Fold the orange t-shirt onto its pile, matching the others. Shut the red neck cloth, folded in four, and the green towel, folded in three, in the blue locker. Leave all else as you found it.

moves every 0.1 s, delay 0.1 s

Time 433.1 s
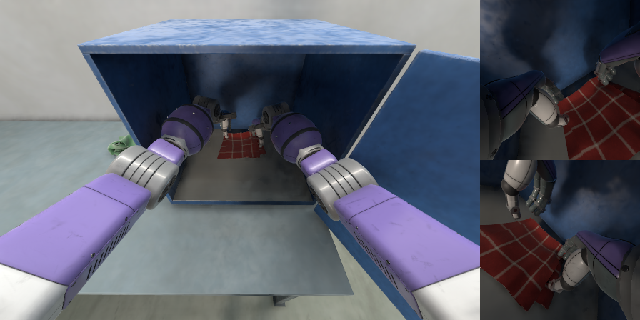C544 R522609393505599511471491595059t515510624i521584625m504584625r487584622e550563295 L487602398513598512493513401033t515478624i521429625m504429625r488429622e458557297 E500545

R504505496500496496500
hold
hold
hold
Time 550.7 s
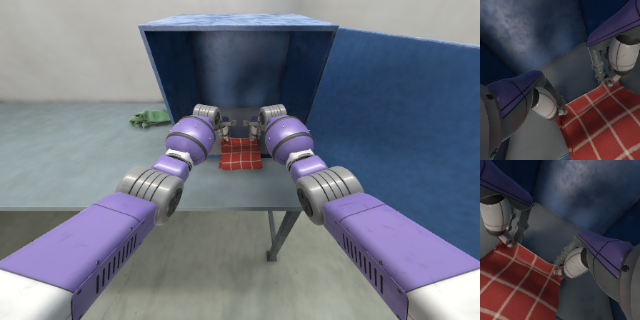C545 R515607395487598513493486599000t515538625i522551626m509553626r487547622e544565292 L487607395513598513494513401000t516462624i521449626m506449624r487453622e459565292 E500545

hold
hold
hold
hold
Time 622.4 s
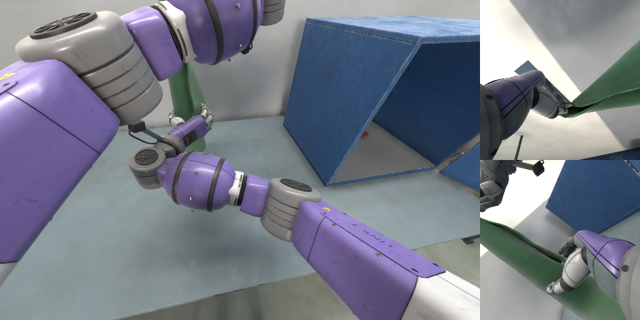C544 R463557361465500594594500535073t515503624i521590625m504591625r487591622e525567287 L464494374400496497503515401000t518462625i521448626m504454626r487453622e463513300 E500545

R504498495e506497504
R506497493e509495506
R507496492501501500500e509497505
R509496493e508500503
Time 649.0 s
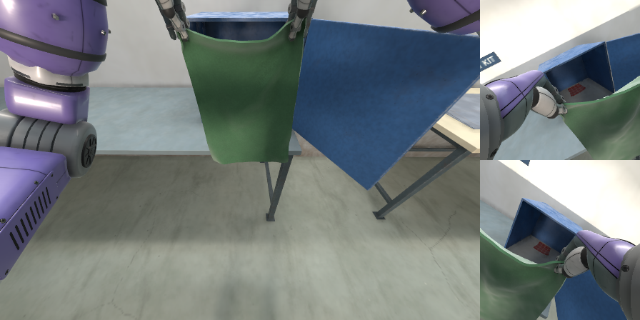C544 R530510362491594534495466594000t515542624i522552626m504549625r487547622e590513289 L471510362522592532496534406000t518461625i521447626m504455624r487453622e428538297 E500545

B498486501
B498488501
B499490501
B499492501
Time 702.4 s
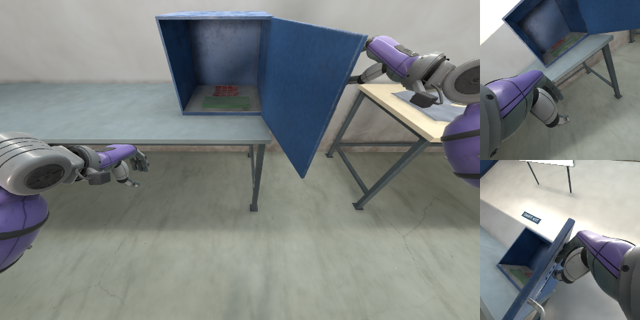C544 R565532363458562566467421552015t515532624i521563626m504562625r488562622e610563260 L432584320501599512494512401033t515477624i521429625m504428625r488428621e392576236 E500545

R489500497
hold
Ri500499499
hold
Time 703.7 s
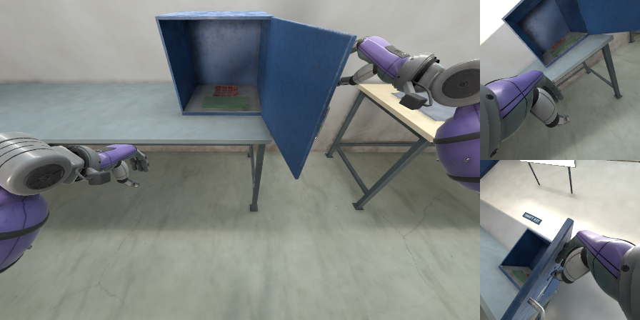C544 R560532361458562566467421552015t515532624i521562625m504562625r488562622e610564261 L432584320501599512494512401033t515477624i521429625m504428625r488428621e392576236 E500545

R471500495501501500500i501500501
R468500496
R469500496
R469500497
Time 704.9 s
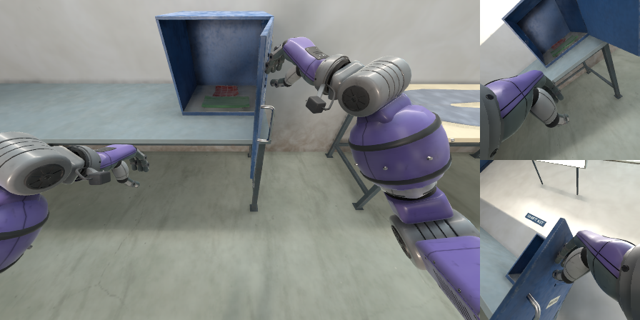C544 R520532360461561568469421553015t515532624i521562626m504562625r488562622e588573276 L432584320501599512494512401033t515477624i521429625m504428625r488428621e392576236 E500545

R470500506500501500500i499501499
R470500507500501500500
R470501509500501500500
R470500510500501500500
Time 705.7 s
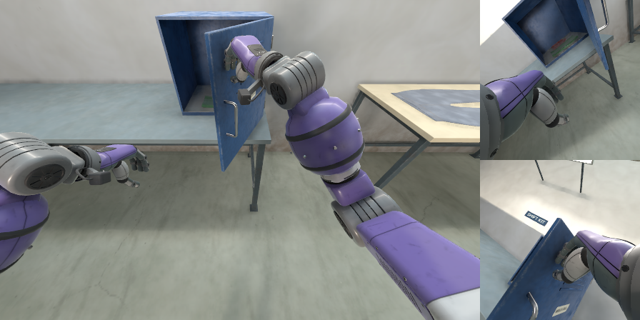C544 R494532368464562570471421555015t515532624i521562625m504562625r488562622e564574287 L432584320501599512494512401033t515477624i521429625m504428625r488428621e393576236 E500545

R473500515501502500500e493481513
R474500517e488481513
R474500518500501500500e481486510
R475500519500501500500i500502501e475489508
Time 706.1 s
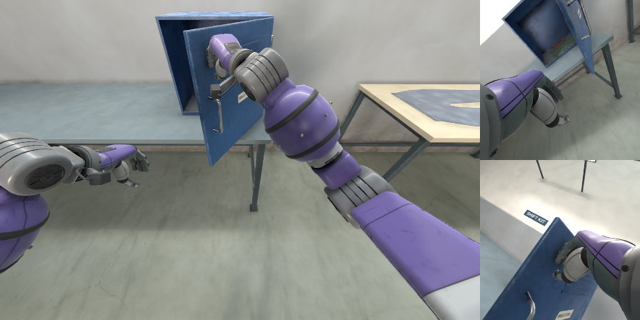C544 R483532375465561571472421555015t515532624i521561625m504562625r488562622e559566293 L432584320501599512494512401033t515477624i521429625m504428625r488428621e392576236 E500545

R476500519500502500500e474489506
R478500520
R479500522500502500500
R479501524
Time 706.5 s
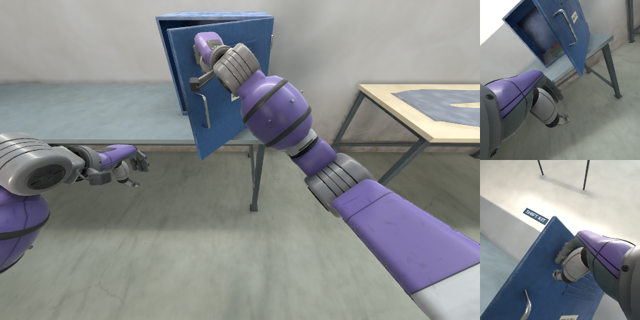C544 R473532383467562571473421556015t515532624i521562626m504562625r488562622e549560296 L432584320501599512494512401033t515477624i521429625m504428625r488428621e393576236 E500545

R480500523501502500500e481478507
R485499519e489476507
R491499515500501501500i500501500e493480505
R495500508e496489503
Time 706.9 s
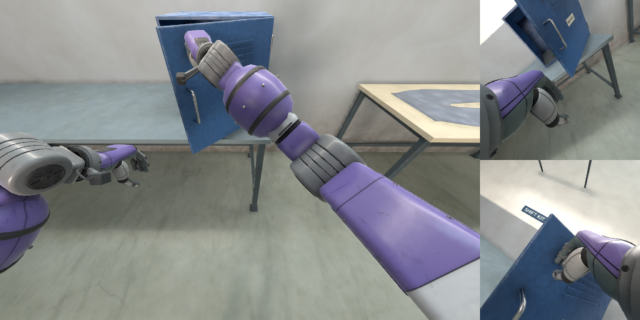C544 R465532392469561572474421556015t515532624i521562626m504562625r488562622e540552298 L432584320501599512494512401033t515477624i521429625m504428625r488428621e393576236 E500545

hold
hold
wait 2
R501500500i500500499
R501500499 B501501500
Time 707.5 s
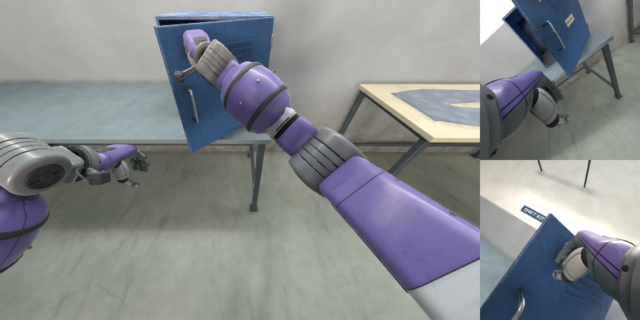C544 R464532393468561572475421556016t515532624i521563626m504562625r488562622e539549299 L432584320501599512494512401033t515477624i521429625m504428625r488428621e393576236 E500545

R501500498i500499500 B502502500
R501500498 B503502500
R502500497 B504502500
R504500496 B504503500
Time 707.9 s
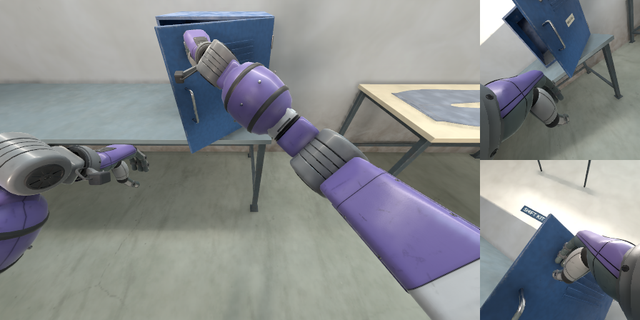C544 R465532393468561572475421556015t515532624i521562625m504562625r488562622e540549299 L432584320501599512494512401033t515477624i521429625m504428625r488428621e393576236 E500545

R504500496 B505503500
R503501495 B505503500
R504500494 B506504500
R505500493 B507505500
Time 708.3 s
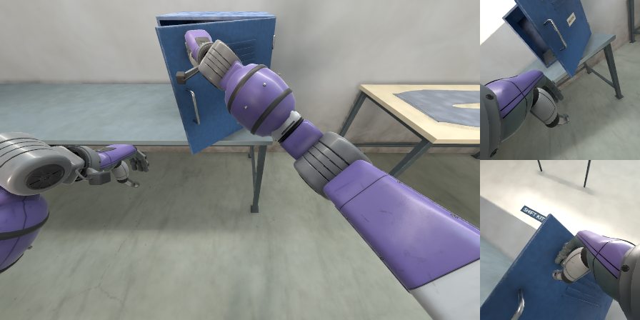C544 R466532391468561572475421556015t515532624i521562625m504562625r488562622e542551299 L432584320501599512494512401033t515477624i521429625m504428625r488428621e393576236 E500545

R505500493 B507505500
R505501492 B508506500
R506500491 B509506499
R506500491 B509506499
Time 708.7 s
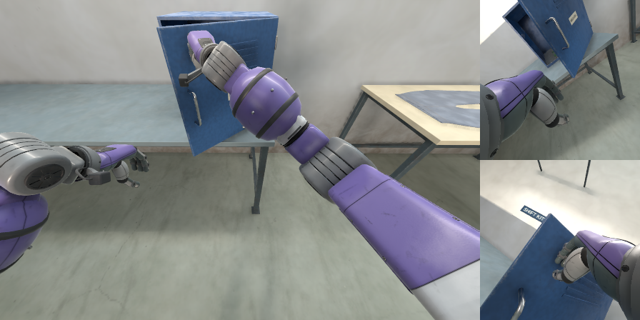C544 R469532387468561572475421556015t515532624i521562625m504562625r488562622e545554298 L432584320501599512494512401033t515477624i521429625m504428625r488428621e392576236 E500545

R507500491 B510507500
R507500489 B510507500
R507500489 B511508500
R508500489 B511508500
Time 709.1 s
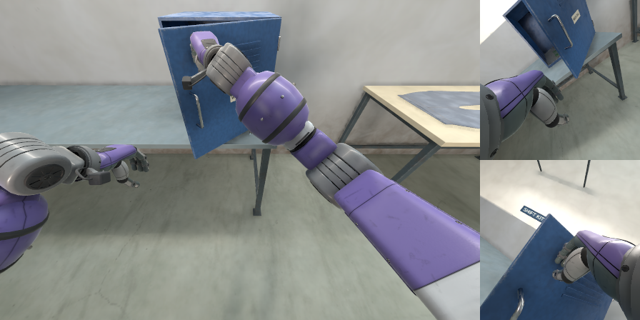C544 R472532383468561572475421556015t515532624i521562625m504562625r488562622e549556297 L432584320501599512494512401033t515477624i521429625m504428625r488428621e393576236 E500545

R508500488 B512508500
R508501488 B512508500
R508500487 B513509500
R508501488e512503498 B513509500
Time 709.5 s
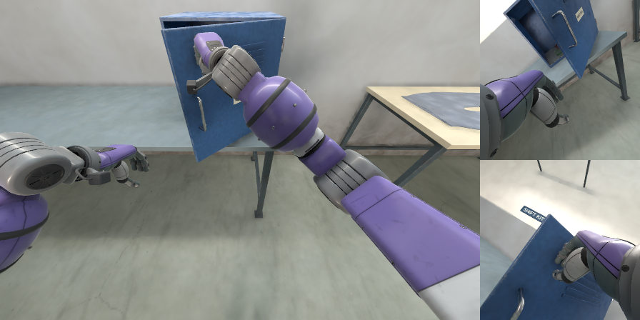C544 R475532378468561572475421556015t515532624i521562625m504562625r488562622e553559296 L432584320501599512494512401033t515477624i521429625m504428625r488428621e392576236 E500545

R509500487 B513509499
R510500486 B513509499
R510500486 B513509500
R509500486 B514510500
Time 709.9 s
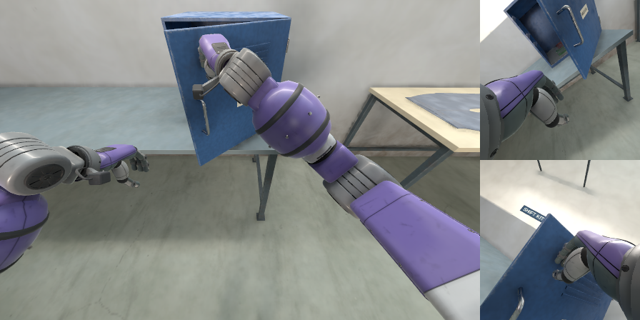C544 R479532372468561572475421556015t515532624i521562625m504562625r488562622e559561295 L432584320501599512494512401033t515477624i521429625m504428625r488428621e392576236 E500545

R509500486 B514510500
R509500487 B514510500
R510500485 B515510500
R510500485 B515510500
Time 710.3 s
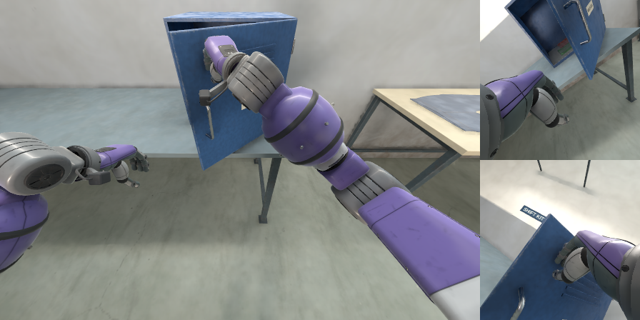C544 R483532366468561572475421556015t515532624i521562625m504562625r488562622e563564293 L432584320501599512494512401033t515477624i521429625m504428625r488428621e393576236 E500545

R509500487 B514510500
R510500486 B514510499
R510500485 B514510499
R510500485e512501496 B514510500
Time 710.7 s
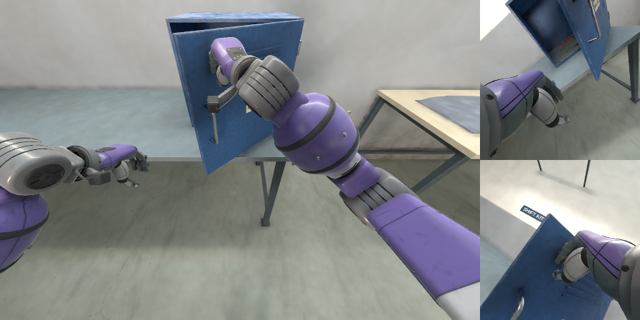C544 R488532359468561572475421556015t515532624i521562625m504562625r488562622e568566291 L432584320501599512494512401033t515477624i521429625m504428625r488428621e393576236 E500545

R509501487 B514509500
R509500486 B514509500
R510500486 B513509500
R509500487 B513509500
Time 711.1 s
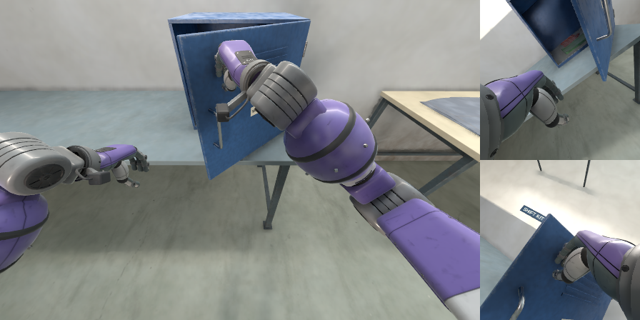C544 R492532353468561572475421556015t515532624i521562625m504562625r488562622e572567289 L432584320501599512494512401033t515477624i521429625m504428625r488428621e392576236 E500545

R508500487 B513509500
R508500488 B513509500
R509501488 B512509499
R508500488 B511508499
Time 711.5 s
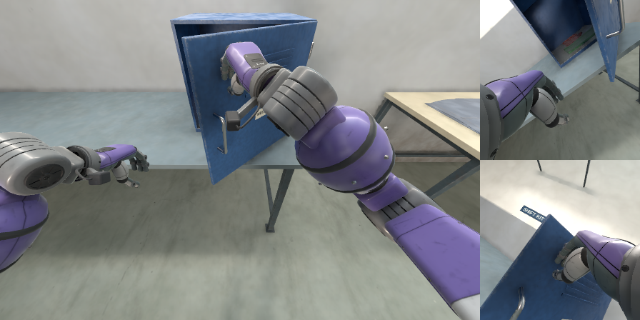C544 R496532347468561572475421556015t515532624i521562625m504562625r488562622e576568287 L432584320501599512494512401033t515477624i521429625m504428625r488428621e393576236 E500545

R508499488 B511508500
R508500488 B511508500
R507501490 B511507500
R507500491 B510507500
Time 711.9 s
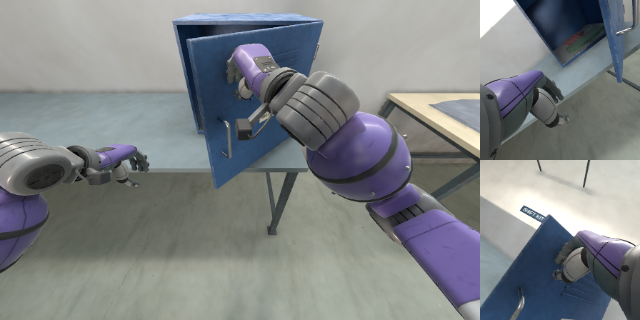C544 R499532342468561572475421556015t515532624i521562625m504562625r488562622e579569284 L432584320501599512494512401033t515477624i521429625m504428625r488428621e392576236 E500545

R507499491e508497497 B509506500
R505500490 B509506500
R505500491 B508506500
R506500493 B508506500
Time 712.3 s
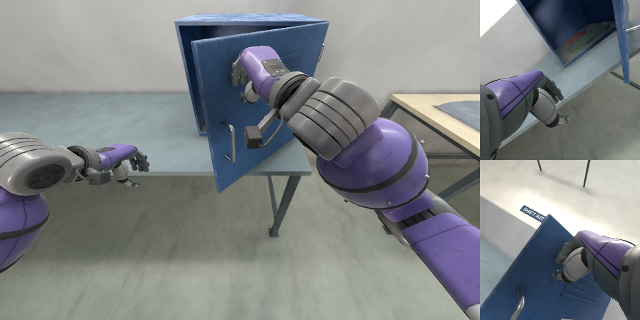C544 R502532338468561572475421556015t515532624i521562625m504562625r488562622e583569283 L432584320501599512494512401033t515477624i521429625m504428625r488428621e393576236 E500545

R505500493 B507505500
R504500494 B506504500
R504500494 B506504499
R504500494 B505503499
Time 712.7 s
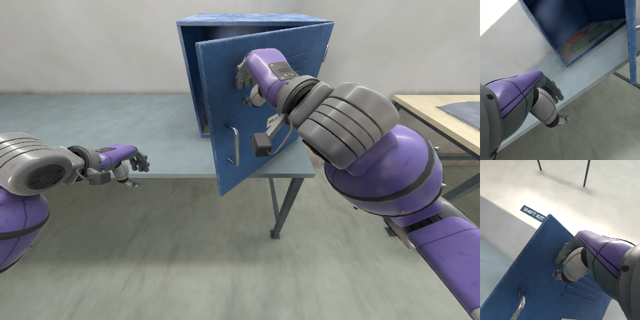C544 R504532335468561572475421556015t515532624i521562625m504562625r488562622e585569281 L432584320501599512494512401033t515477624i521429625m504428625r488428621e393576236 E500545

R503500496 B504503500
R502500497 B503502500
R502500497 B503502500
R501500498
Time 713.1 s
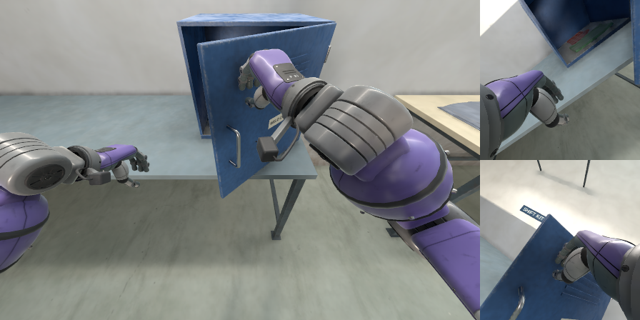C544 R506532333468561572475421556015t515532624i521562625m504562625r488562622e586569281 L432584320501599512494512401033t515477624i521429625m504428625r488428621e393576236 E500545

R501500499 B501501500
hold
hold
hold
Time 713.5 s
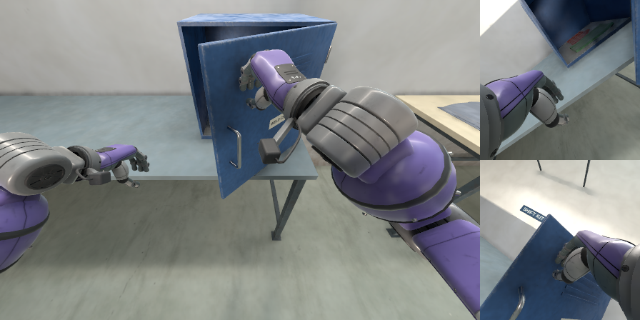C544 R506532333468561572475421556015t515532624i521562625m504562625r488562622e587569280 L432584320501599512494512401033t515477624i521429625m504428625r488428621e393576236 E500545

R496500503
R490500507
R484500512500501500500
R481500516i500501500
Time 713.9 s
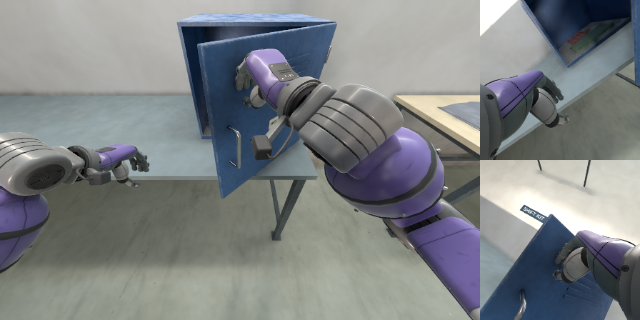C544 R503532335468561572475421556015t515532624i521561625m504562625r488562622e584570282 L432584320501599512494512401033t515477624i521429625m504428625r488428621e392576236 E500545

R479500518i500502500
R480500518500501500500
R482500518
R482500519i500503501
